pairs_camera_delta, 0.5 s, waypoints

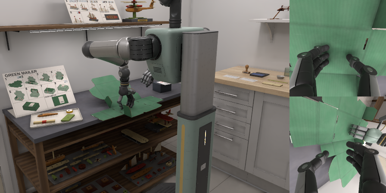R 11 -98 1906, -53 83 -15, -33 -37 -87, 46, tips 0 -33 145, 23 31 147, 0 31 147, -23 31 147. L -132 65 1757, 1 95 31, -73 23 -65, 45, tips 0 32 145, 23 -31 147, 0 -31 147, -23 -31 147. Base. Camera 1423, -1 -95 -31

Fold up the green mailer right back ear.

R: position x=-41 y=+38 z=+68 rotation rx=-2.1 ry=-4.4 rz=+3.0 grip=+1 thumb thumb_x=+0 thumb_y=+0 thumb_z=+0 index index_x=+0 index_y=+0 index_z=+0 middle middle_x=+0 middle_y=+0 middle_z=+0 ring ring_x=+0 ring_y=+0 ring_z=+0 | L: position x=-1 y=+7 z=+2 rotation rx=+0.4 ry=+0.2 rz=-0.4 grip=+2 thumb thumb_x=+0 thumb_y=+1 thumb_z=+1 index index_x=+0 index_y=-2 index_z=+1 middle middle_x=+0 middle_y=+0 middle_z=+0 ring ring_x=+0 ring_y=+0 ring_z=-1 | base forward=+0 left=+0 turn_left=+0.0
